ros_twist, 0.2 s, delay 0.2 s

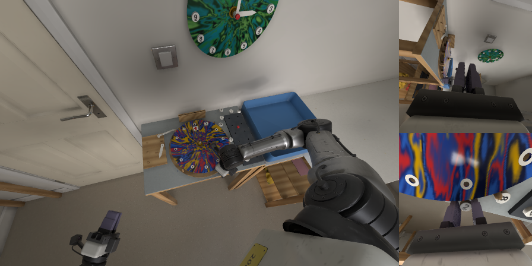R 272 -265 12, 0 0 -100, 0 -100 0, 24. L 418 163 118, 57 -82 2, -1 1 100, 8. Base. Head -43 59. Camera 209 -46 692, 37 -35 -86, -69 -73 0

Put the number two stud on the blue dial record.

right_twist: {linear: {x: 0.002, y: -0.001, z: 0.026}, angular: {x: 0.00, y: 0.00, z: 0.00}}
right_gripper: {position: 0.000}
left_twist: {linear: {x: 0.000, y: 0.000, z: 0.000}, angular: {x: 0.00, y: 0.00, z: 0.00}}
left_gripper: {position: 0.009}
cmd_vel: {linear: {x: 0.000, y: 0.000}, angular: {z: 0.00}}
head: {pan: 0.00, tilt: 0.00}
